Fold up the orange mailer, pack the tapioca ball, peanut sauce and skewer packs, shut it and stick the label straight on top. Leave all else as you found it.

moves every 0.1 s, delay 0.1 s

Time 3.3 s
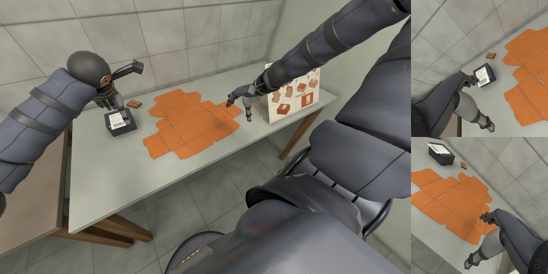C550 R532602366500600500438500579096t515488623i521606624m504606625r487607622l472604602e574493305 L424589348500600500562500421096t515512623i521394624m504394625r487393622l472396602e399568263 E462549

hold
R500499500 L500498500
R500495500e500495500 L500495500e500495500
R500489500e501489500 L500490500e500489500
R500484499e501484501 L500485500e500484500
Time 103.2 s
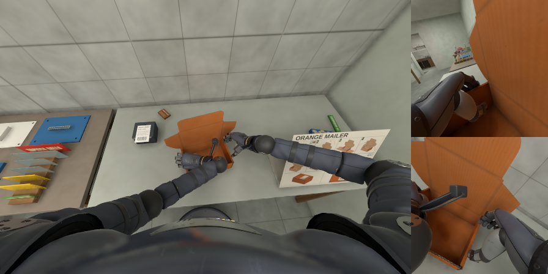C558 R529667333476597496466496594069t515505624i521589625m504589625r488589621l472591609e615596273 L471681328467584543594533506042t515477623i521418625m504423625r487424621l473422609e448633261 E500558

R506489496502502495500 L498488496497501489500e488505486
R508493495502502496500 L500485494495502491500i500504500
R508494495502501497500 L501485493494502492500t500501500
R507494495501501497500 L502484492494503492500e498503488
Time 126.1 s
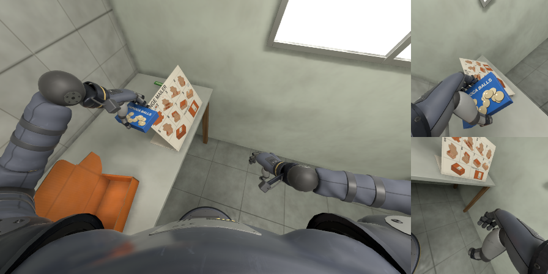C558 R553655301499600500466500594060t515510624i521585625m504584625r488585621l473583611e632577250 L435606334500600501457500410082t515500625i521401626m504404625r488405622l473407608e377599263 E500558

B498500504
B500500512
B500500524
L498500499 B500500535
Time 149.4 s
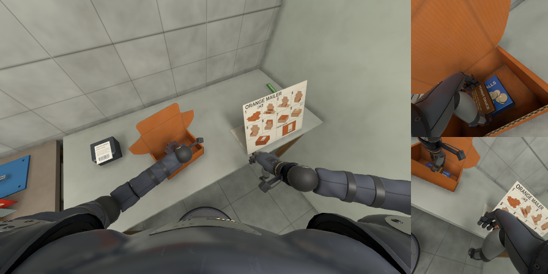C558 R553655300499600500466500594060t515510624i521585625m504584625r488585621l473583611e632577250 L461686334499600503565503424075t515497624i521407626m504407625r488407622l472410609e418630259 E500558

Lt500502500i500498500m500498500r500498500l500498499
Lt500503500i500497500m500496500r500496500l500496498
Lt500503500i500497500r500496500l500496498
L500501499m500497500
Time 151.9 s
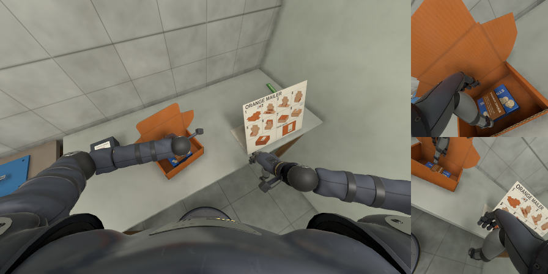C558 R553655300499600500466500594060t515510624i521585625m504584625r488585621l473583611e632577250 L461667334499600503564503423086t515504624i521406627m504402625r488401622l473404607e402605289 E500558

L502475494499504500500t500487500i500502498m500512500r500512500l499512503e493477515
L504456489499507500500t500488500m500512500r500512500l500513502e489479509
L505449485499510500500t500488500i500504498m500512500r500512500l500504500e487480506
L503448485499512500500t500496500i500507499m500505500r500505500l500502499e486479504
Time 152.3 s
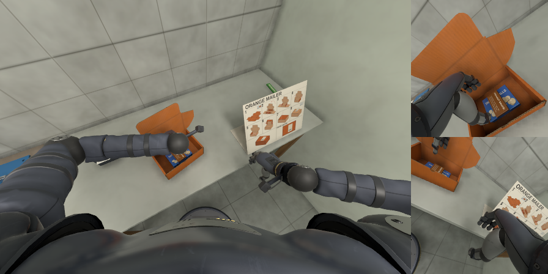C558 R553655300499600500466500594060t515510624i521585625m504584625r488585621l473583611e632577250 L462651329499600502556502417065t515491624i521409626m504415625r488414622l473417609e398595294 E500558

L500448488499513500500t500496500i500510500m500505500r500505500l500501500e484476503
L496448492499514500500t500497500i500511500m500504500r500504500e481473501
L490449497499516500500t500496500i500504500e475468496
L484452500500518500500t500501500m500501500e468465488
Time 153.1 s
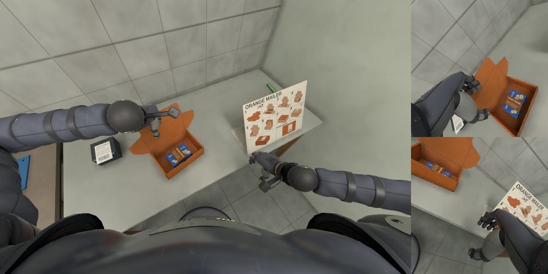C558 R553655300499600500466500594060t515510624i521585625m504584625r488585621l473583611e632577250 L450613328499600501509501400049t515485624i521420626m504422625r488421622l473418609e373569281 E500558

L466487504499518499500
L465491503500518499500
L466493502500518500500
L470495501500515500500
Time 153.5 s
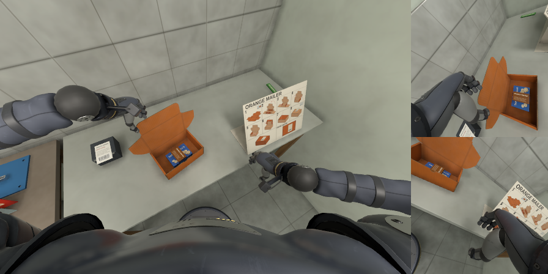C558 R553655300499600500466500594060t515510624i521585625m504584625r488585621l473583611e632577250 L435608329500600500481500402050t515485624i521421626m504421625r488421622l473418609e362561260 E500558

L483497501500508500500
L495499501500503500500
hold
hold
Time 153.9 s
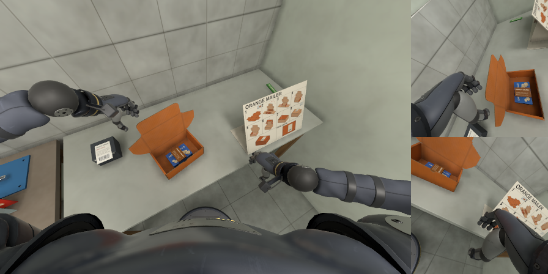C558 R553655300499600500466500594060t515510624i521585625m504584625r488585621l473583611e632577250 L430607329500600500473500404050t515485624i521421626m504421625r488421622l473418609e361559254 E500558

hold
hold
L500501499
hold
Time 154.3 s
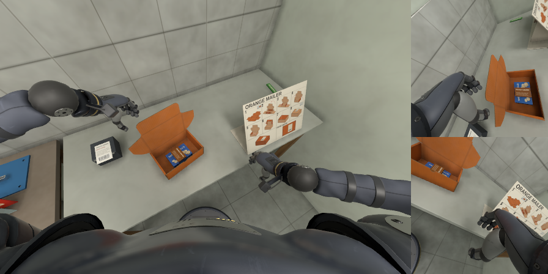C558 R553655300499600500466500594060t515510624i521585625m504584625r488585621l473583611e632577250 L430607329500600500474500404050t515485624i521421626m504421625r488421622l473418609e361559254 E500558

hold
hold
B500500497
B500500489
B500500477
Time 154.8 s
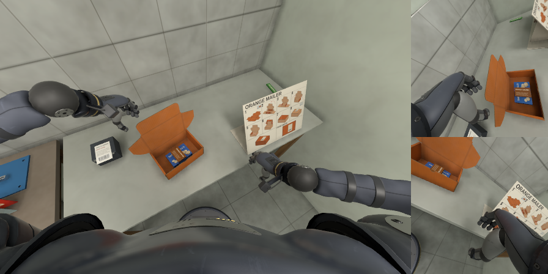C558 R553655300499600500466500594060t515510624i521585625m504584625r488585621l473583611e632577249 L430607329500600500474500404050t515485624i521421626m504421625r488421622l473418609e361559255 E500558

R501500500 B500500465
L502499500 B500500456
B500500447
R501500499 L501500500 B500500440
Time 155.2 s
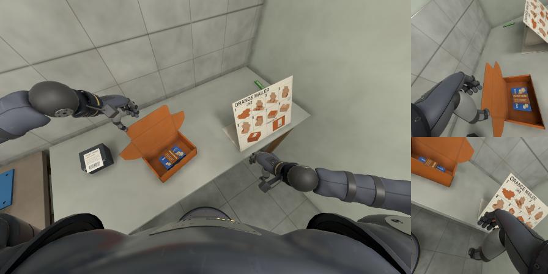C558 R553655300499600500466500594060t515510624i521585625m504584625r488585621l473583611e632577247 L430607329500600500474500404050t515485624i521421626m504421625r488421622l473418609e362559257 E500558

L501500500 B500500433
B500500428
B500500425
R501500500 B500500423
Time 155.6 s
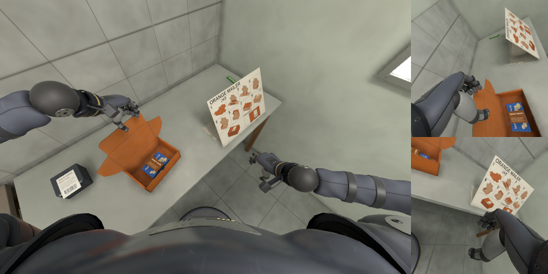C558 R553655300499600500466500594060t515510624i521585625m504584625r488585621l473583611e633577245 L431607329500600500474500404050t515485624i521421626m504421625r488421622l473418609e362559258 E500558

B500500423
L500500500 B500500424
B500500427
B500500431
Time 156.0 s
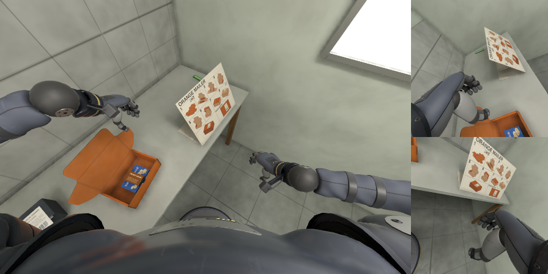C558 R553655300499600500466500594060t515510624i521585625m504584625r488585621l473583611e633577246 L431607329500600500474500404050t515485624i521421626m504421625r488421622l473418609e362559258 E500558

B500500438
B500500446
R499500500 B500500455
L499500499 B500500464
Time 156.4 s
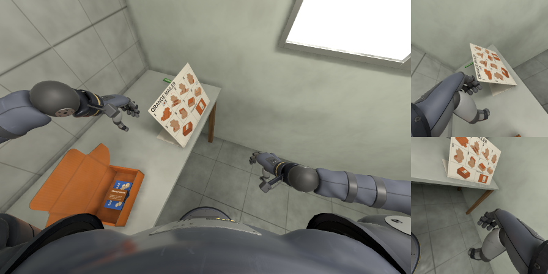C558 R553655300499600500466500594060t515510624i521585625m504584625r488585621l473583611e632577247 L430607329500600500474500404050t515485624i521421626m504421625r488421622l473418609e361559257 E500558

B500500475
B500500486
R499500501 L498500499 B501500495
B506500499
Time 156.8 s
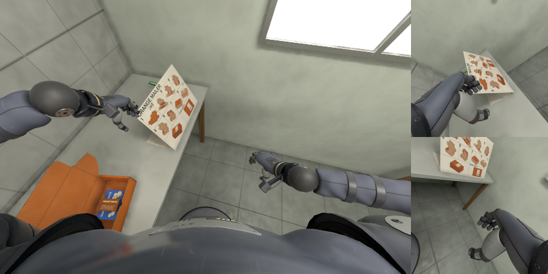C558 R553655300499600500466500594060t515510624i521585625m504584625r488585621l473583611e632577250 L430607329500600500474500404050t515485624i521421626m504421625r488421622l473418609e360559254 E500558

B513500500
B521500500
B529500499
B537500498
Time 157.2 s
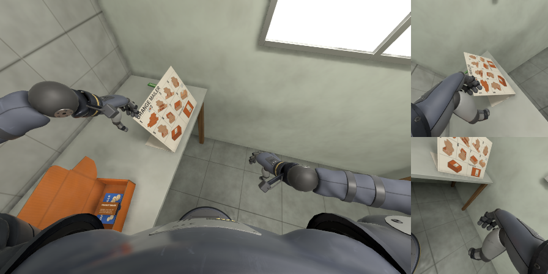C558 R553655301499600500466500594060t515510624i521585625m504584625r488585621l473583611e632577253 L430607329500600500474501404050t515485624i521421626m504421625r488421622l473418609e361559257 E500558

L500501503 B543500498
B549500498
B554500497
B559500497
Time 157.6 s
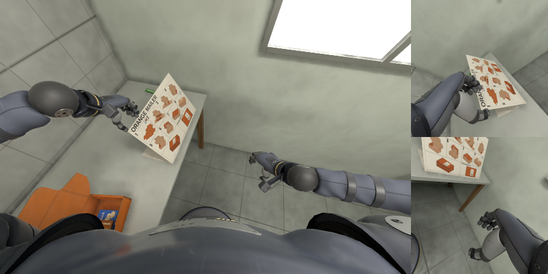C558 R553655301499600500466500594060t515510624i521585625m504584625r488585621l473583611e632577253 L430607329500600500474500404050t515485624i521421626m504421625r488421622l473418609e361559258 E500558

B563500497
R500500501 B566500497
B568500496
B569500496
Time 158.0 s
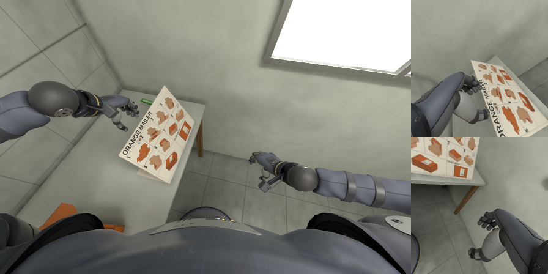C558 R553655300499600500466500594060t515510624i521585625m504584625r488585621l473583611e632577253 L430607329500600500474500404050t515485624i521421626m504421625r488421622l473418609e361559258 E500558

B570500496
B569500496
B568500496
B566500497
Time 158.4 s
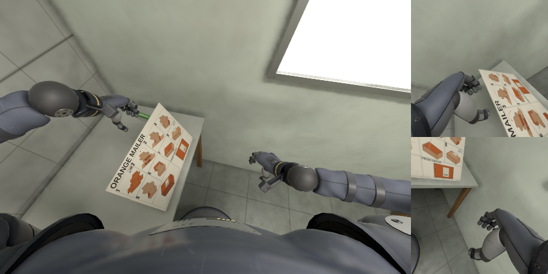C558 R553655300499600500466500594060t515510624i521585625m504584625r488585621l473583611e632577253 L430607329500600500474500404050t515485624i521421626m504421625r488421622l473418609e361559258 E500558

B563500497
B558500497
B554500497
B548500498
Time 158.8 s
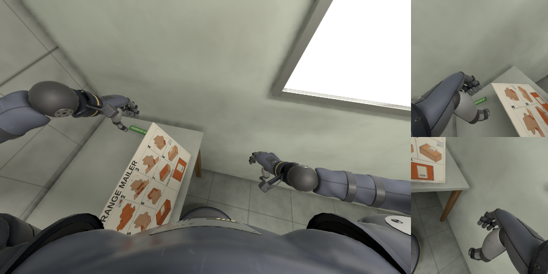C559 R553655300499600500466500594060t515510624i521585625m504584625r488585621l473583611e632577252 L430607329500600500474500404050t515485624i521421626m504421625r488421622l473418609e361559256 E500558

B542500498
B536500498
B529500498
B521500499
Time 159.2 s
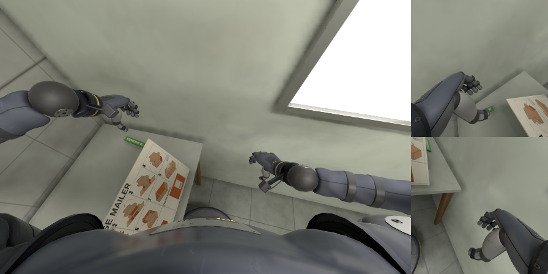C559 R553655300499600500466500594060t515510624i521585625m504584625r488585621l473583611e632577250 L430607329500600500474500404050t515485624i521421626m504421625r488421622l473418609e361559255 E500558

B513500499
B506500500
hold
hold
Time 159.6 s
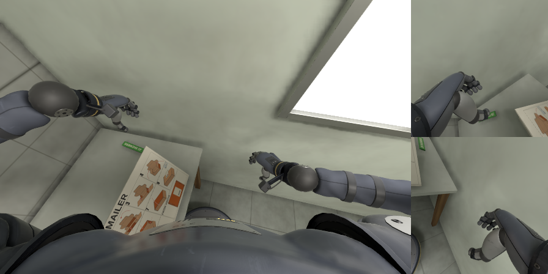C559 R553655300499600500466500594060t515510624i521585625m504584625r488585621l473583611e632577249 L430607329500600500474500404050t515485624i521421626m504421625r488421622l473418609e361559254 E500558

hold
hold
hold
L493513504
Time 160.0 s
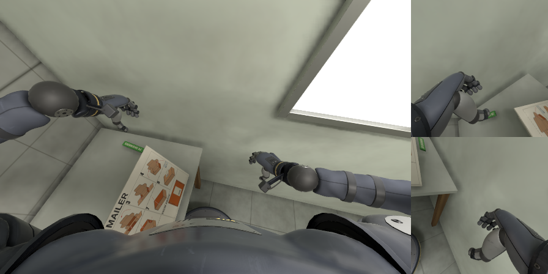C558 R553655300499600500466500594060t515510624i521585625m504584625r488585621l473583611e632577250 L430607329500600500474500404050t515485624i521421626m504421625r488421622l473418609e361559254 E500558

L486526506500501500500
L480537509
L476543511501501500500
L475546512501501500500
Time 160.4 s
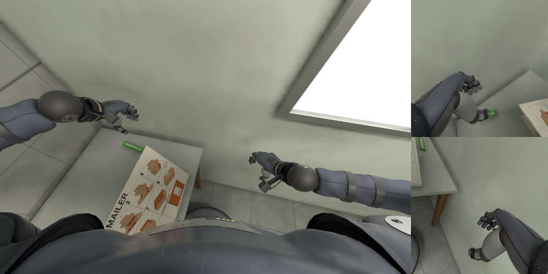C558 R553655300499600500466500594060t515510624i521585625m504584625r488585621l473583611e632577250 L424620332500600500473500404050t515485624i521421626m504421625r488421622l473418609e360561252 E500558

L476546513501502500500
L476546513
L475546512501501500500
L475547512501501500500
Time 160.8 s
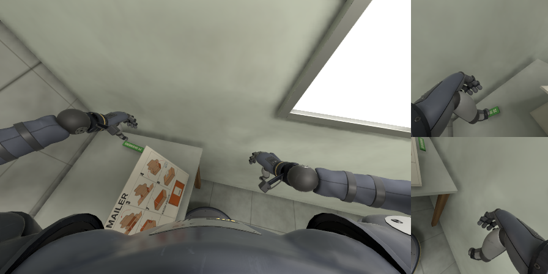C558 R553655300499600500466500594060t515510624i521585625m504584625r488585621l473583611e632577250 L413640338501600501470501405050t515485624i521421626m504421625r488421622l473418609e361565253 E500558

L475547513501501500500
L475546512500501500500
L475545512500502500500e508514518
L476544511e510514522
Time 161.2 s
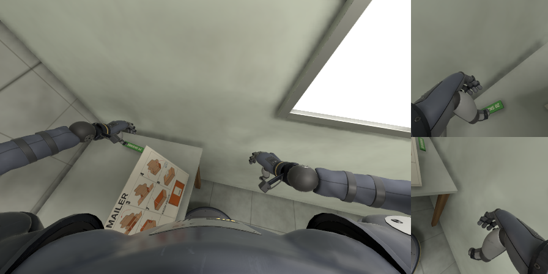C558 R553655300499600500466500594060t515510624i521585625m504584625r488585621l473583611e632577250 L402661343501600501468501405050t515486624i521421626m504421625r488421622l473418609e364572260 E500558

L477541512501501500500e511516519
L479537511e512522514
L482531508501501501500
L489519505
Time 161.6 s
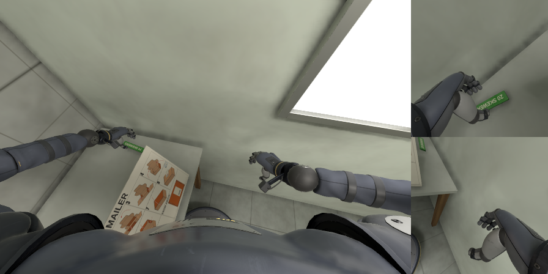C558 R553655300499600500466500594060t515510624i521585625m504584625r488585621l473583611e632577250 L392679348501600501467502406050t515486624i521421626m504421625r488421622l473418609e369581266 E500558

L496507501
L499501500
hold
hold
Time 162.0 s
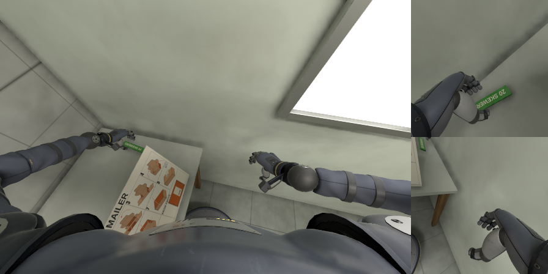C558 R553655300499600500466500594060t515510624i521585625m504584625r488585621l473583611e632577250 L390682349501600502466502406050t515486624i521421626m504421625r488421622l473418609e370583266 E500558

R500500500 L501511502500502500500
L501521503500503500500
L501522502
L500516502500501500500
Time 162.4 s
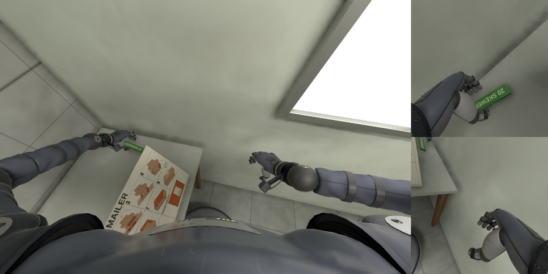C558 R553655300499600500466500594060t515510624i521585625m504584625r488585621l473583611e632577250 L391688350501600502464502407050t515486624i521421626m504421625r488421622l473418609e374590267 E500558

L500513500
L500511500
L500507500
Lt500499500
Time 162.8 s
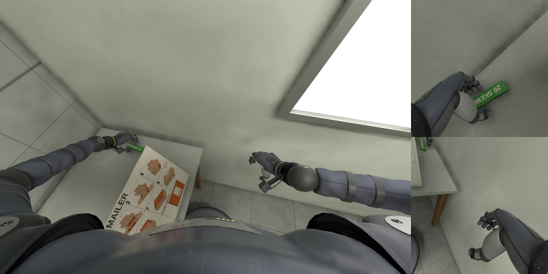C558 R553655300499600500466500594060t515510624i521585625m504584625r488585621l473583611e632577250 L390693351501600502463502407051t515487624i521421626m504421625r488421622l473418609e376595267 E500558

Lt500492500i500509500m500509500r500508500l500507500
Lt500488500i500512500m500512500r500512500l500511500
Li500513500m500512500r500512500l500511500
Lt500488500i500513500m500513500r500512500l500511500
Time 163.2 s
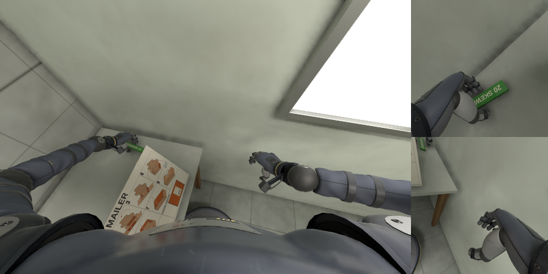C558 R553655301499600500466500594060t515510624i521585625m504584625r488585621l473583611e631577250 L390693350501600501463501407039t516484625i521430626m504430626r488430622l473427609e376594268 E500558

Lt500487500i500506500m500508500l500511500
Lt500487500i500507500m500506500l500505500
Lt500495499i500503499m500501499r500507500l500507500
Lt500491497i500505498m500502498r500506500
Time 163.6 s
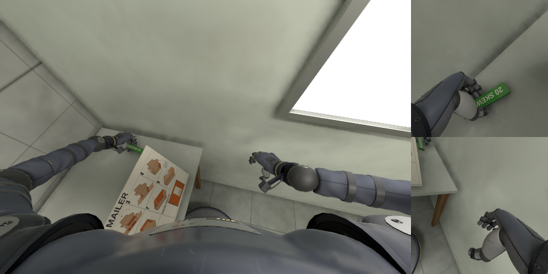C558 R553655301499600500466500594060t515510624i521585625m504584625r488585621l473583611e631577250 L390692351501600501463501407027t515480626i521438626m504438626r488438622l473437610e376594268 E500558

Lt500486496i500506497m500503498r500502499
Li500505498r500503499
Lt500483497i500505499r500502499l500502500
Lm500503499r500502499
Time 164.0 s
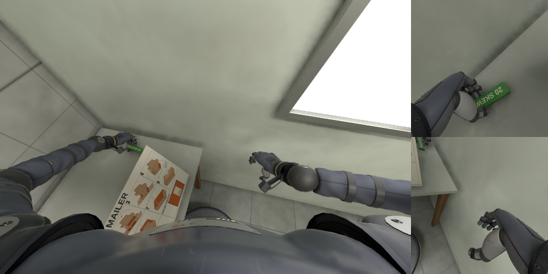C558 R553655301499600500466500594060t515510624i521585625m504584625r488585621l473583611e632577250 L390693351500600502463502407026t516480625i521439625m504439625r487440622l473442610e376595268 E500558

Lt500485497
hold
Lr501501500
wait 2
L501497500
L501489500
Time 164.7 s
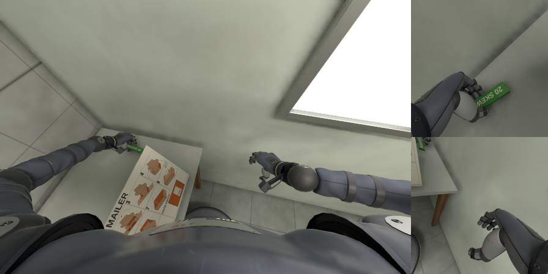C558 R553655300499600500466500594060t515510624i521585625m504584625r488585621l473583611e632577250 L390692350501600502463502407025t516479624i521439626m504439625r488440622l473443610e376594267 E500558

L501479500
L503471499e486472500
L509466497e485465502
L516465494500498500500i499507498r500503499e486463501
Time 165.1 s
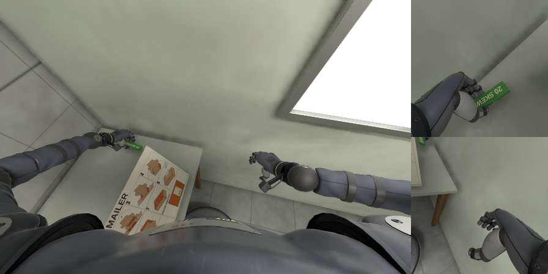C558 R553655300499600500466500594060t515510624i521585625m504584625r488585621l473583611e632577250 L392681350501600502463502407025t516479624i521439626m504439625r488440622l473443610e370582267 E500558

L520465492
L523464492499498499500
L524463491499497499500
L526459491500497500500
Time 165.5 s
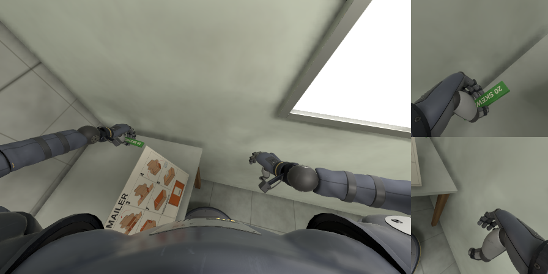C558 R553655300499600500466500594060t515510624i521585625m504584625r488585621l473583611e632577250 L402665346501600502466502406025t516479624i521439626m504439625r488440622l473443610e365572263 E500558

L527457490499497500500
L528456490499497500500
L529456491499497500500
L529456491499497500500
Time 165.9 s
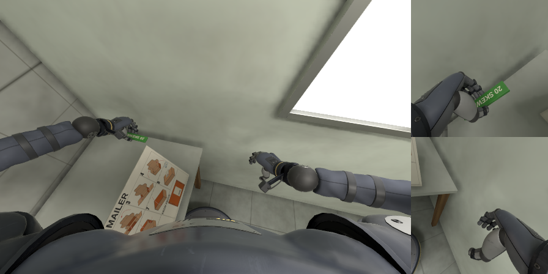C558 R553655300499600500466500594060t515510624i521585625m504584625r488585621l473583611e632577250 L414645342500600501471501404025t516479624i521439626m504439625r488440622l473443610e362567258 E500558

L529456491499497500500
L529456490500497500500
L528457490499497500500e501490508
L528457491499497500500e502490512
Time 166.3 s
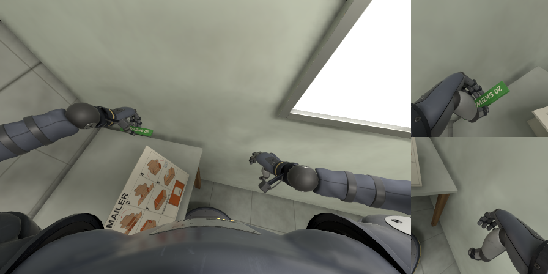C558 R553655300499600500466500594060t515510624i521585625m504584625r488585621l473583611e632577250 L427626337500600501476501403025t516479624i521439626m504439625r488440622l473443610e362564259 E500558

L527458491499498500500e504496513
L523465492499498500500e504498513
L518474494e504497513
L510486497
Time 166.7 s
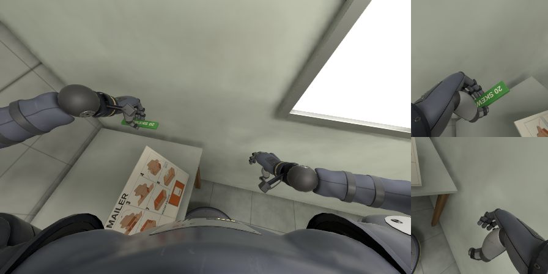C558 R553656300499600500466500594060t515510624i521585625m504584625r488585621l473583611e632577250 L437610334500600500479500402025t516479624i521439626m504439625r488440622l473443610e364562265 E500558

hold
L500500500
hold
L499500500 B499500499
R500500500 L499500500500499500500 B495500500
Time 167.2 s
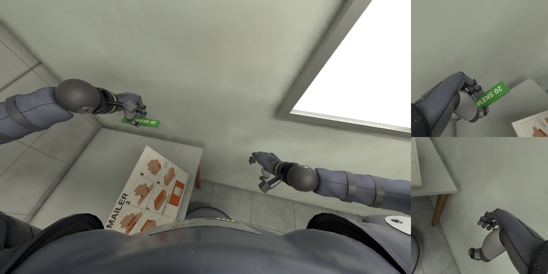C558 R553655300499600500466500594060t515510624i521585625m504584625r488585621l473583611e632577249 L438609333500600500478500402025t516479624i521439626m504439625r488440622l473443610e364562265 E500558

Lt499486498 B487500503
B478500506
L500498496 B470500508
B462500510
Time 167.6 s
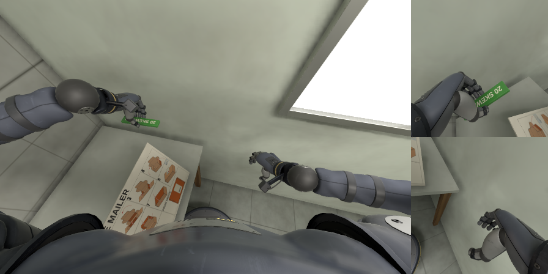C559 R553655300499600499466500594060t515510624i521585625m504584625r488585621l473583611e632577247 L437609333500600499479499402025t516479625i521439626m504439625r488440622l473443610e364562262 E500558

B454499511
B448499513
B443499513
B439499513
